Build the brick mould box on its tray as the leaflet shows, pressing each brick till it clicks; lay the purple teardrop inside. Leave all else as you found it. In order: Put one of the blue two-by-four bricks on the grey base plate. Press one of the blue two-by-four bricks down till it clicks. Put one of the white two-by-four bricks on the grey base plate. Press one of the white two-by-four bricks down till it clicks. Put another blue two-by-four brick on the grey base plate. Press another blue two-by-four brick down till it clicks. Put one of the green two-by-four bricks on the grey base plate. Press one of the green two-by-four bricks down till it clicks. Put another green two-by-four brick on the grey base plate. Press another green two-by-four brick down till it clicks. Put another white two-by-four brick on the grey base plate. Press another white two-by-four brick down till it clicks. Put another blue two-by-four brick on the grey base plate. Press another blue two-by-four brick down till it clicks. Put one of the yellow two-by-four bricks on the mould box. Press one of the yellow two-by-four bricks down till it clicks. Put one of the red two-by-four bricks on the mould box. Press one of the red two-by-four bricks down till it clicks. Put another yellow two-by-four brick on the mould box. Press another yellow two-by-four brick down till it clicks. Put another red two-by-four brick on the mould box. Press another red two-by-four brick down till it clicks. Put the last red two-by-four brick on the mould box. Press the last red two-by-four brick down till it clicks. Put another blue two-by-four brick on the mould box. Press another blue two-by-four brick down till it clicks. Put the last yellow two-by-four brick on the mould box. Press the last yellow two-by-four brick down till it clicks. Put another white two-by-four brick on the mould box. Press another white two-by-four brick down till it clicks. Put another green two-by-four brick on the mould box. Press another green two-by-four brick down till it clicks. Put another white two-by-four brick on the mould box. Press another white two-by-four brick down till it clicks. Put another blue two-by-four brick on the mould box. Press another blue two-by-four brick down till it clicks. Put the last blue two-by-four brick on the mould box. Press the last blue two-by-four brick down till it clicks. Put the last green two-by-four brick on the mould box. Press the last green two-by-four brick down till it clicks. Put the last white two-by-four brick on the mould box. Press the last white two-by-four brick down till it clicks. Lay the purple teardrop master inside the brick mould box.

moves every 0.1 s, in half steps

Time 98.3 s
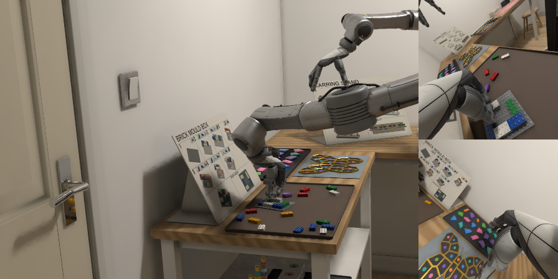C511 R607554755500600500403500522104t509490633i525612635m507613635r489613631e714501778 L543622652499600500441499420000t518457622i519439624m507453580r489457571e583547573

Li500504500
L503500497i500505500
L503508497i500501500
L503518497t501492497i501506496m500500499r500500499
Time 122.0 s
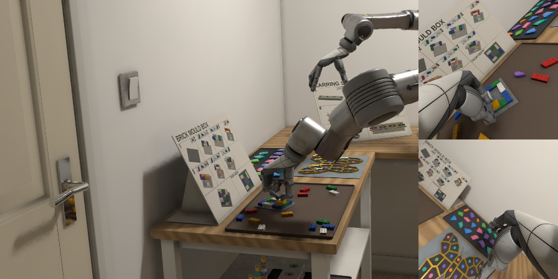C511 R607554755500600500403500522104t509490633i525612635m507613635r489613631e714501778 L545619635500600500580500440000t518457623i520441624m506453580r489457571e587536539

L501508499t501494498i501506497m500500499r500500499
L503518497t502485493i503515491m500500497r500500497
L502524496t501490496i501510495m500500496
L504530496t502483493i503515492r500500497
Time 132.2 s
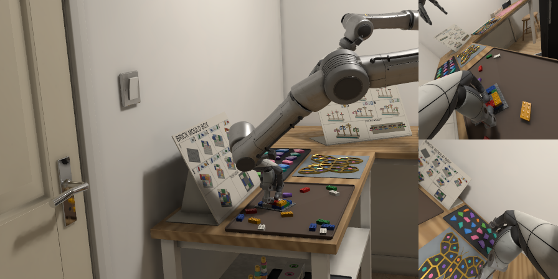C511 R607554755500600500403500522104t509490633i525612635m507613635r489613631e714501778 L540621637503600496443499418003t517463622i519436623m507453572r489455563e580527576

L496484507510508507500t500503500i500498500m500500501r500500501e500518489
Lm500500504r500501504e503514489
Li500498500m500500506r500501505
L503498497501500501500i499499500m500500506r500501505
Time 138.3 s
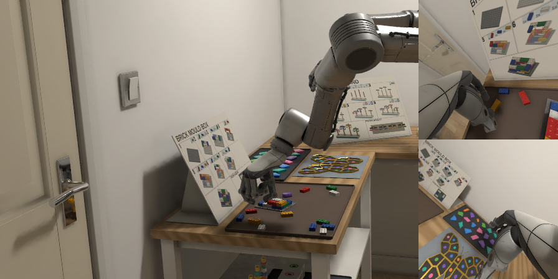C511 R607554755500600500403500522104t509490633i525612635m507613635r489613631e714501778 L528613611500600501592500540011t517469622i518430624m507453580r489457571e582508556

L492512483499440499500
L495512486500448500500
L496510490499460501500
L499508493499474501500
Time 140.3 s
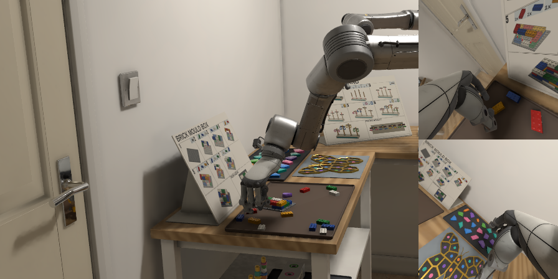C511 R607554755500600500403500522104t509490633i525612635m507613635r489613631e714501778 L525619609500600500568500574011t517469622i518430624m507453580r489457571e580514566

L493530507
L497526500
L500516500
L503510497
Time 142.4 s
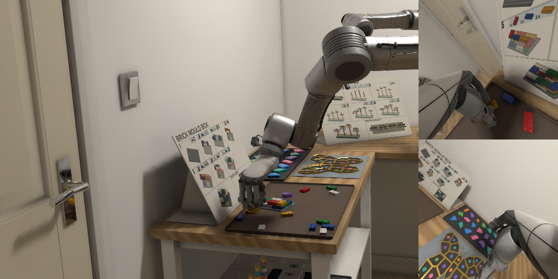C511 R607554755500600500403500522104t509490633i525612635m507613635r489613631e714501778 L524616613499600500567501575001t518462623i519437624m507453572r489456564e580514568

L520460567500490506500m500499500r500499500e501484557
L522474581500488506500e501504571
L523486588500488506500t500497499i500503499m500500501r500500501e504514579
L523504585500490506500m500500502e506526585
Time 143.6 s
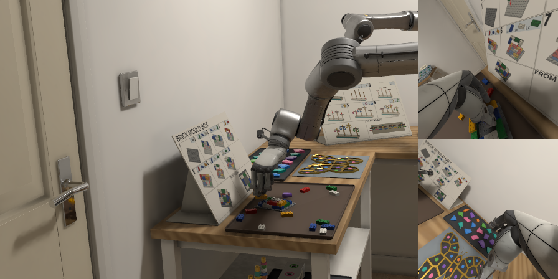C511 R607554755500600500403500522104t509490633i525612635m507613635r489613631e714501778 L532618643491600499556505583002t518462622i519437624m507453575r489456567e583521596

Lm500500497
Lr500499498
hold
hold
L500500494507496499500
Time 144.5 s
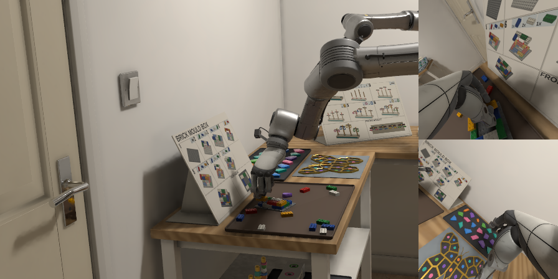C511 R607554755500600500403500522104t509490633i525612635m507613635r489613631e714501778 L532619642495600508552496585002t517463623i519437624m507453573r489456565e582522591

L507506493
L509506495
L506508494
L506506497
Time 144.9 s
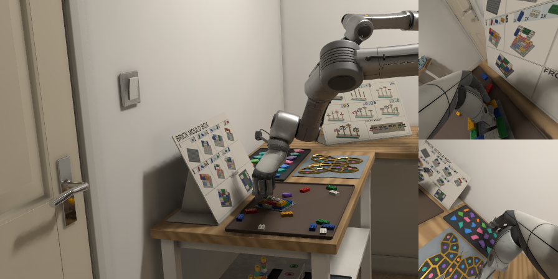C511 R607554755500600500403500522104t509490633i525612635m507613635r489613631e714501778 L533621642496600509552495585002t517463623i519437624m507453573r489456565e582523590

L506502500m500500501r500500501
L508502503496500501500t501496499
L510502504493500504500i501504498m499500500r500499500
L510502504m500500499r500499499
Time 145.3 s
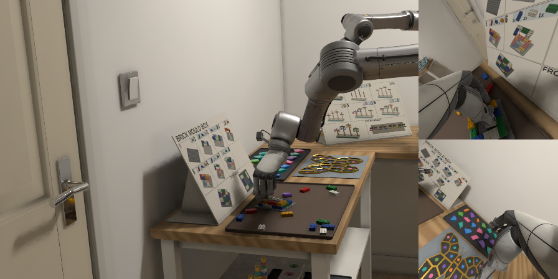C511 R607554755500600500403500522104t509490633i525612635m507613635r489613631e714501778 L534621642494600506552498585002t518462622i519437624m507453574r489456566e582523592

Lm500499498r500499498
hold
hold
hold
L503500503491502505500
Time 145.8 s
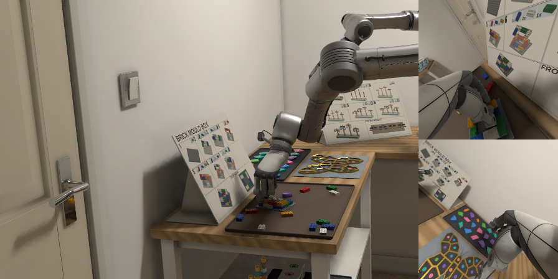C511 R607554755500600500403500522104t509490633i525612635m507613635r489613631e714501778 L534621642493600506552499585002t518462622i519437624m507452572r489455564e582523592

L503498506486504511500
L501496510481506515500
L501496507483506514500e513506546
L504496502488504508500
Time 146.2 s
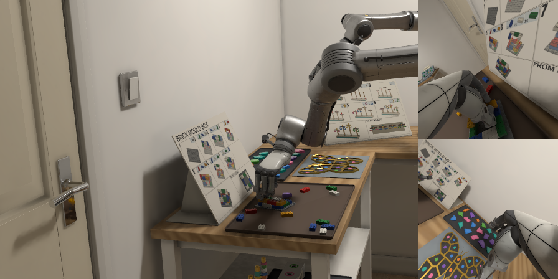C511 R607554755500600500403500522104t509490633i525612635m507613635r489613631e714501778 L534621644485599495555513583002t518462623i519437624m507452572r489455564e584524600

L507496496
L507500493
L506504494
L503504494
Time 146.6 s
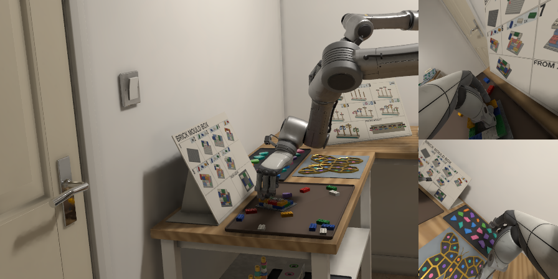C511 R607554755500600500403500522104t509490633i525612635m507613635r489613631e714501778 L535621643484598493555515582002t518462623i519437624m507452572r489455564e584524600

L500502494
L499502490503500497500
L497502489507500496500
hold
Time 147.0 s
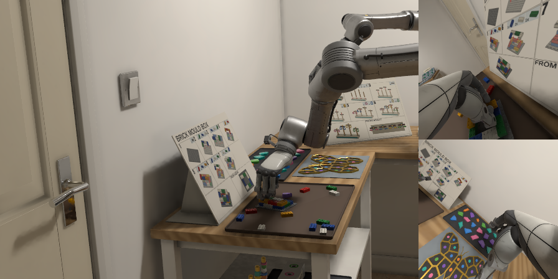C511 R607554755500600500403500522104t509490633i525612635m507613635r489613631e714501778 L534621643485599495556513582002t517463622i519437624m507452572r489455564e584523598

L499500493503500497500
hold
hold
L502500496
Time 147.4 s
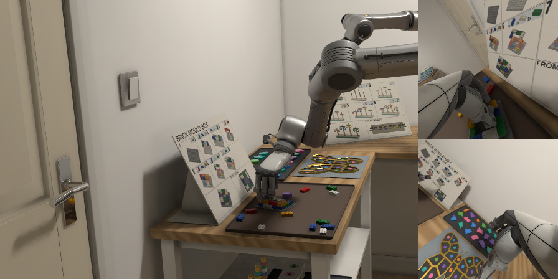C511 R607554755500600500403500522104t509490633i525612635m507613635r489613631e714501778 L534621642486599496556511582002t517463622i519437623m507452572r489455564e584523597

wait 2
Li500503499
Lt500499500i500501500
L502498496t500501500i500499500
L502496496
L502494496502504493500t500502500i500498500
L502490493505508485500
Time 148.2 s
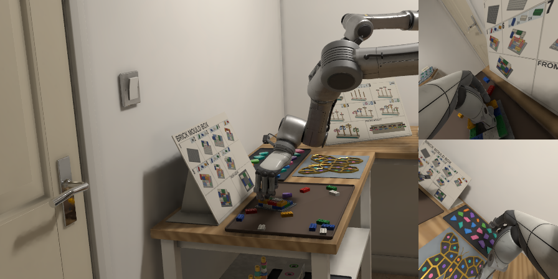C511 R607554755500600500403500522104t509490633i525612635m507613635r489613631e714501778 L534621642488599496557510582004t517464622i519436624m507452572r489455564e583523597

L500488492506510480500t500502500i500497500m500501503r500501502
L500488492505510482500m500501505r500502505
L503492494503508489500i499498500m500501506r500501505
Lm500500505r500501504
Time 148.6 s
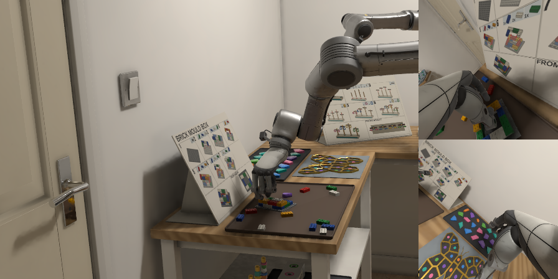C511 R607554755500600500403500522104t509490633i525612635m507613635r489613631e714501778 L534619641500600500563500578006t517466622i519433624m507453577r489456568e582520592

Lr500500503
hold
Lt500498500i500502500
Lt501495500i501505500
Lt501495500
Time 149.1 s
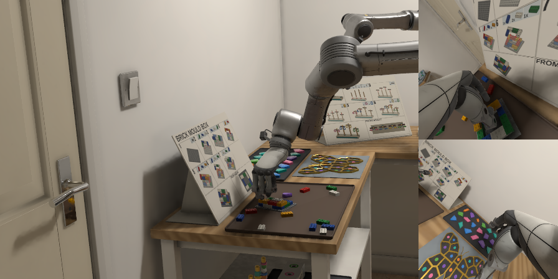C511 R607554755500600500403500522104t509490633i525612635m507613635r489613631e714501778 L535619641500600500563500578004t517464622i518434624m507453580r489456571e582520592

Lt501495500i501505500
Lt501495500i500505500
Lt501495500i500505500
Lt501495500i500505500
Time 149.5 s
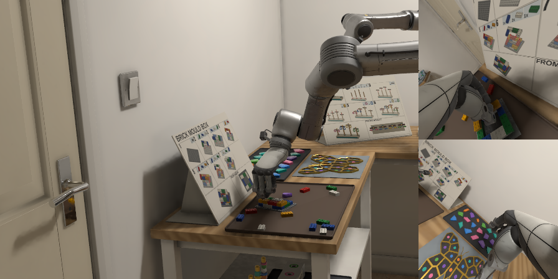C511 R607554755500600500403500522104t509490633i525612635m507613635r489613631e714501778 L535619641500600500563500578000t518458623i519440624m507453580r489456571e582520592

Lt500498499i500502499
L500500497t501490496i502510495m500500498r500500498
L500508497t502482491i504517489m500500496r500500497
L501518499t502480491i504519489r500500497
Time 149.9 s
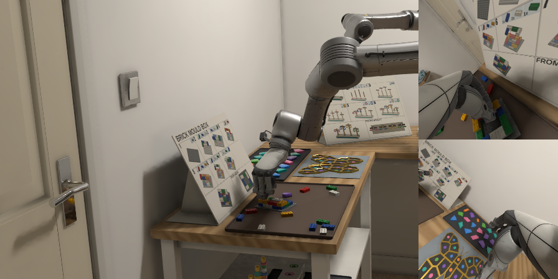C511 R607554755500600500403500522104t509490633i525612635m507613635r489613631e714501778 L534620641500600500563500578000t519454621i520444623m507453577r489456569e582521592

L501524499t503487495i503512493m500500497r500500497
L504528499t501494498i501506497m500500497r500500497
L504534499t503487494i503512493m500500497r500500497
L503536500t504479490i504520488m500500497r500500497
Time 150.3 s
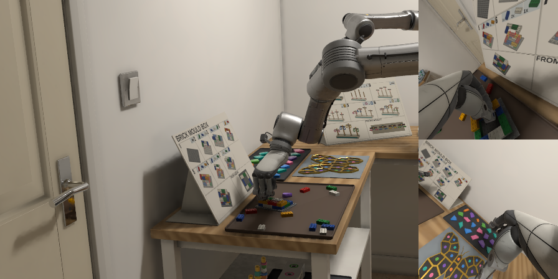C511 R608554755500600500403500522104t509490633i525612635m507613635r489613631e714501778 L534621641499600500563501578000t519454619i520444620m507453573r489456565e582523592

L501536499m500500497r500499497
Lt504479492m500500497r500499497
Lt502479492m500500497r500499497
Lt499504504i499498504m499500509r500501509
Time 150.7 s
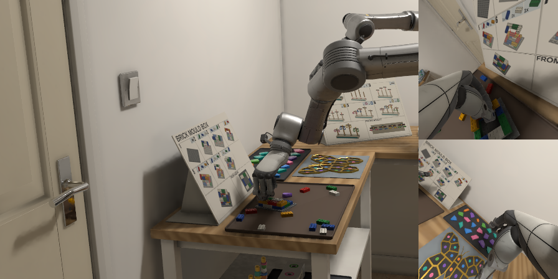C511 R608554755500600500403500522104t509490633i525612635m507613635r489613631e713502778 L534621641498600500563501578000t519453619i520444620m507453570r489455562e582523592

L503530500t498508503i498493504m499500507r500501506
L503512500t498512503i498490503r500501506e503500506
L501492499t497515503i497484504m500500502r500500503e500488506
L503478497t497516504i497483505m500500502e499480501
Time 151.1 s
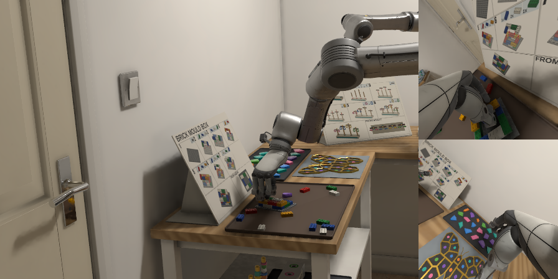C511 R606554755500600500403500522104t509490633i525612635m507613635r489613631e713502778 L534621641500600500563500578006t517465621i518432623m507453578r489457570e582522592

L504470499500502500500t497513503m500500502
L514464506500516500500t499503501i500499500m500500502
L521468513500534500500t500498500i500503499
L528472523500548500500t501496499i501504499
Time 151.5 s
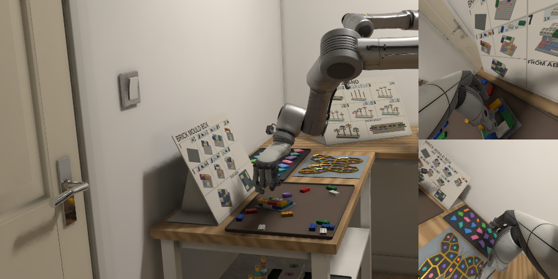C511 R607554755500600500403500522104t509490633i525612635m507613635r489613631e714501778 L537614643500600500574500567014t516470623i518428624m507453580r489456571e582516590

L536478532500556500500e500466489
L540484536500560500500
L540488539500560500500
L542492538501558499500
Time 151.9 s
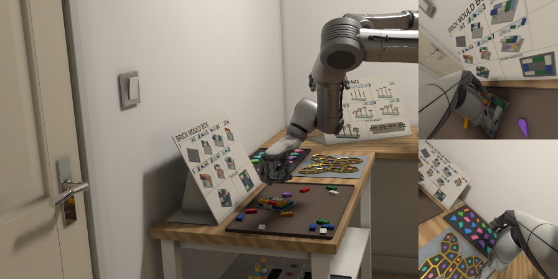C511 R607554755500600500403500522104t509490633i525612635m507613635r489613631e714501778 L545611651499600499595501530011t517469622i518430624m507453580r489456571e582509587

L542494538501560499500e499490487
L542498538501560499500e499492487
L540500539501560499500e499498490
L542502538501560499500e499502490
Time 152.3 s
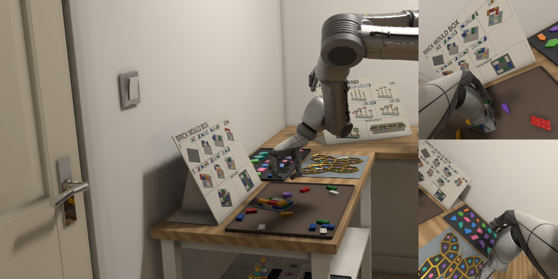C511 R607554755500600500403500522104t509490633i525612635m507613635r489613631e714501778 L553611660500600499599500488011t517469622i518430624m507453580r489456571e582507584

L542504538503560500500e499502490
L540506539503560500500
L539510538501558499500
L537512536501556499500
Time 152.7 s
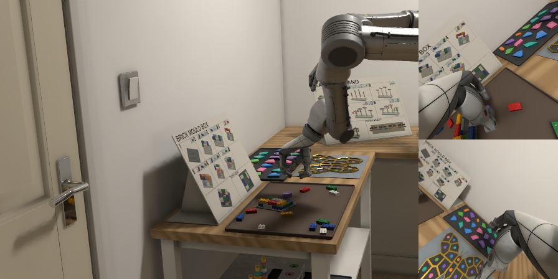C511 R607554755500600500403500522104t509490633i525612635m507613635r489613631e714501778 L562613668500600499585500448011t517469622i518430624m507453580r489456571e581508583

L536516532501554499500
L526516525501544499500e498518504
L518514516503532500500e499514501
L510508507503516500500e499512499
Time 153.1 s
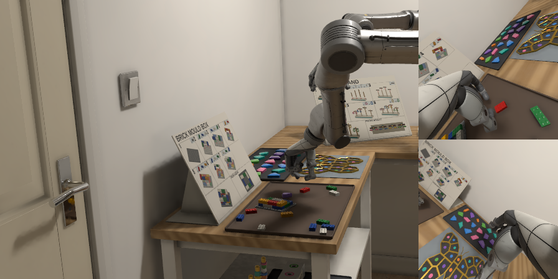C511 R607554755500600500403500522104t509490633i525612635m507613635r489613631e714501778 L567616673499600500567500426011t517469622i518430624m507453580r489456571e581511583

L503504500501506499500
hold
hold
hold
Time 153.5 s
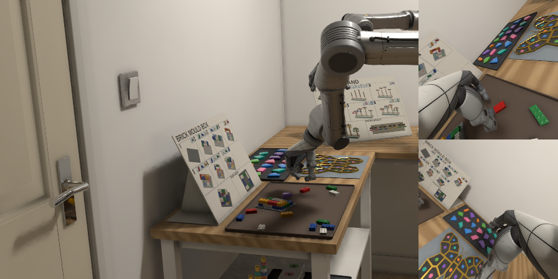C511 R607554755500600500403500522104t509490633i525612635m507613635r489613631e714501778 L567616673500600500566500425011t517469622i518430624m507453580r489456571e581511583

L507510504
L512520510
L515528510
L511530506
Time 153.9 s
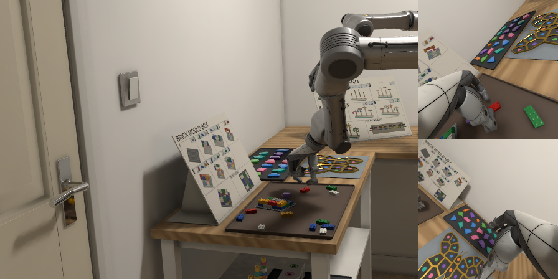C511 R607554755500600500403500522104t509490633i525612635m507613635r489613631e714501778 L569621675500600500566500425011t517469622i518430624m507453580r489456571e581515585

L507526502
L501518499
L501510499
L501504499
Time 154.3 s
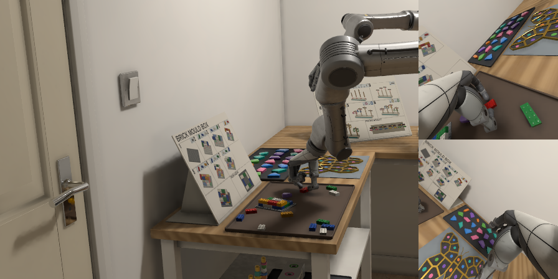C511 R607554755500600500403500522104t509490633i525612635m507613635r489613631e714501778 L569625675500600500566500425011t517469622i518430624m507453580r489456571e581520585

L501500499
hold
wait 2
Lt500497500i500504500
Lt501495500i500505500
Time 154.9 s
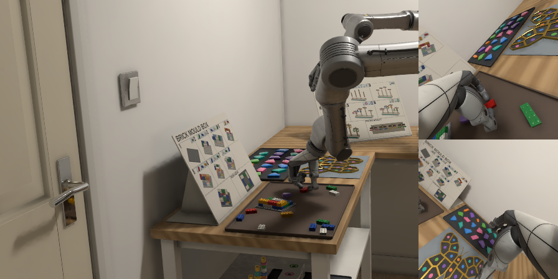C511 R607554755500600500403500522104t509490633i525612635m507613635r489613631e714501778 L569625675500600500566500425010t517468622i518431624m507453580r489456571e581520585

Li501505500
Lt501495500i501505500
Lt500498500i500503499r500500499
Lt500496499i500504498m500500497r500500497
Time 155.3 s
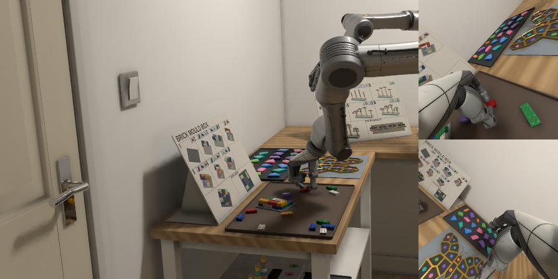C511 R607554755500600500403500522104t509490633i525612635m507613635r489613631e714501778 L569625675500600500566500425003t517463622i519436624m507453580r489456571e581520585

L501496499t500496499i500505498
L501490499t500496499m500500496r500500497
L501482499t500496499m500500497r500500497e500482503
L502472496m500500497r500500497e501474504
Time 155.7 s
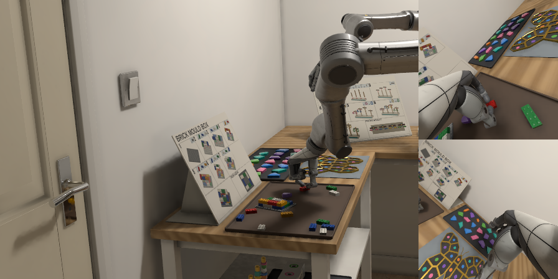C511 R607554755500600500403500522104t509490633i525612635m507613635r489613631e714501778 L569623675500600500566500425002t517463622i519437624m507453576r489456567e581519585

L493460490501498501500m500500497r500499497e501464499
L478450477503494500500
L457452461504490499500m500499498r500499498
L438460443504486499500
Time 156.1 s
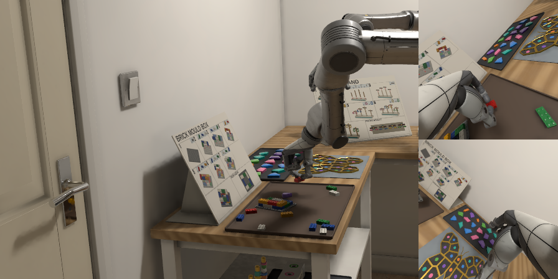C511 R607554755500600500403500522104t509490633i525612635m507613635r489613631e714501778 L564614671500600502569501428002t517463622i519437624m507453573r489455564e581511580

L422474430506484500500
L417488427507484499500e499502438
L418504429507486499500e500514448
L425516433506486500500
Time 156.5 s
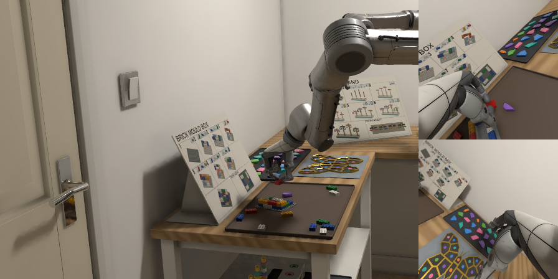C511 R607554755500600500403500522104t509490633i525612635m507613635r489613631e714501778 L546612656501600507577504437002t517463622i519437624m507452572r489455563e580510567

L439526442503488500500
L454528458503490500500
L474522475503494500500
L492512488
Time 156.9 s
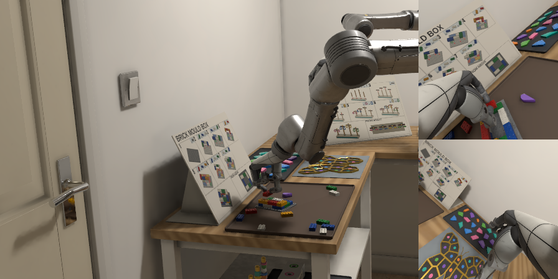C511 R607554755500600500403500522104t509490633i525612635m507613635r489613631e714501778 L537617649501600508581504441002t517463622i519437624m507452572r489455563e580517561

hold
hold
hold
hold
L499500501496502496500
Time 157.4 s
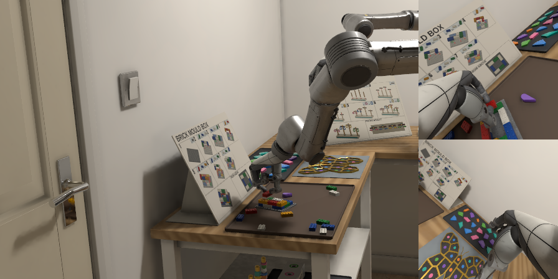C511 R607554755500600500403500522104t509490633i525612635m507613635r489613631e714501778 L537618649501600509581505441002t517463622i519437624m507452572r489455563e580517561

L494500506490502490500t500496498i501503499
hold
L499498501497502497500
L500506497496502496500
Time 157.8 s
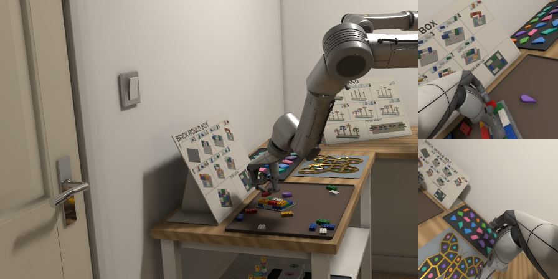C511 R607554755500600500403500522104t509490633i525612635m507613635r489613631e714501778 L536618650505600504580498440002t518462622i519437624m507452572r489455563e580513567

L499510496494500494500
L496508496496498496500
L496506493
L497506491
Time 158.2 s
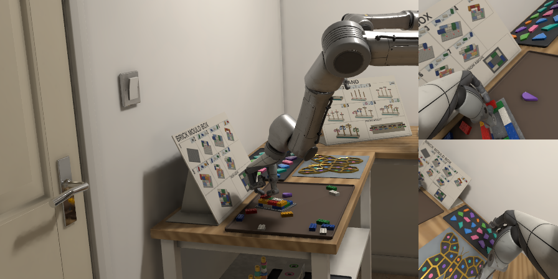C511 R607554755500600500403500522104t509490633i525612635m507613635r489613631e714501778 L535620649508600501580494441002t518462622i519437624m507452572r489455563e580511571

L502508493
L503504494
L504502493
L507504490503500503500
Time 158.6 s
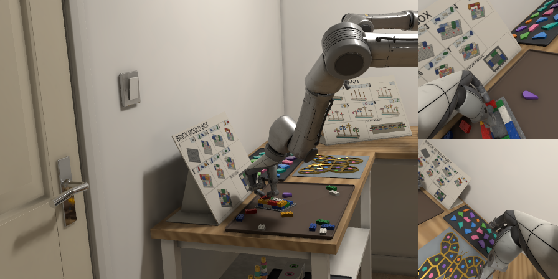C511 R607554755500600500403500522104t509490633i525612635m507613635r489613631e714501778 L535621649508600502580494441002t518462621i519436624m507452572r489455563e580512570

L509502489506500506500
hold
hold
L503502497501500501500
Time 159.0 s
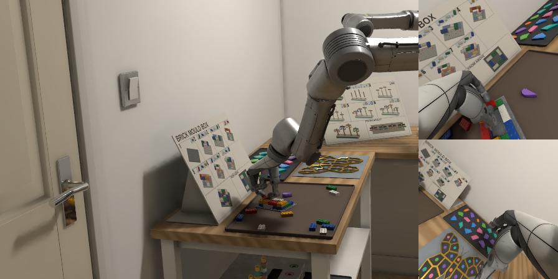C511 R607554755500600500403500522104t509490633i525612635m507613635r489613631e714501778 L536621648506600504580498441002t518462622i519436624m507452572r489455563e580515566

hold
hold
hold
L503500497t500498500i500502499
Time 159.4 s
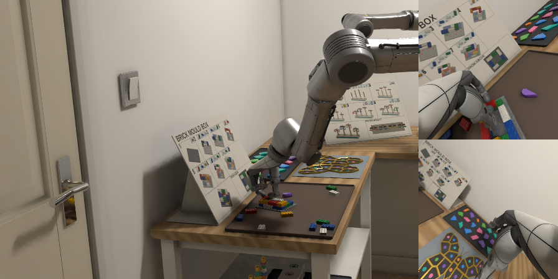C511 R607554755500600500403500522104t509490633i525612635m507613635r489613631e714501778 L536621648505600504580499441002t518462622i519436624m507452572r489455563e580516565

Lt500501500i500501500
L503498497i500499500
L502496496499502501500
L499490493494506506500t500502500i500498500
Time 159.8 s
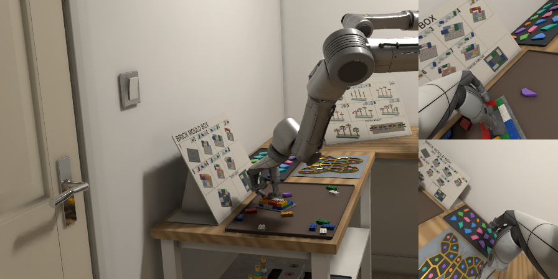C511 R607554755500600500403500522104t509490633i525612635m507613635r489613631e714501778 L536621647505600503580498440003t517463622i519436624m507452572r489455563e580516565

L496486493493508510500i500498500
L497488494494506508500t500502500i500497500m500500503r500501503
L500494497i499498500m500501505r500501505
Lt500501501m500500506r500501506
